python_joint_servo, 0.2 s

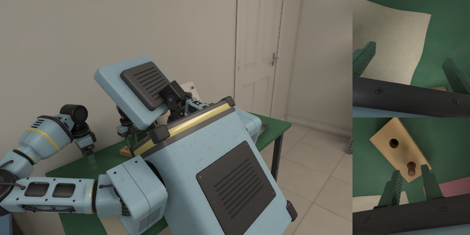R joints 138 6 -88 80 100 -95 74, 528 31 868, -1 -1 -100, 0 -100 1, 32. L joints 149 60 -82 121 114 -107 -26, 412 274 949, 0 0 -100, 100 -3 0, 110. Torso joints 246. Base. Camera -349 403 1395, 72 -57 -40, -65 -76 -9
right.servo_j([2.403, 0.101, -1.543, 1.394, 1.754, -1.657, 1.299])
right.gripper.move(0.032)
left.servo_j([2.597, 1.055, -1.435, 2.118, 1.998, -1.862, -0.456])
left.gripper.move(0.110)
torso.move(0.246)
base.move(0.000, 0.000, 0.000)

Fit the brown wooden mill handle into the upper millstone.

right.servo_j([2.371, 0.105, -1.557, 1.413, 1.725, -1.629, 1.308])
left.servo_j([2.596, 1.056, -1.434, 2.118, 1.998, -1.861, -0.457])
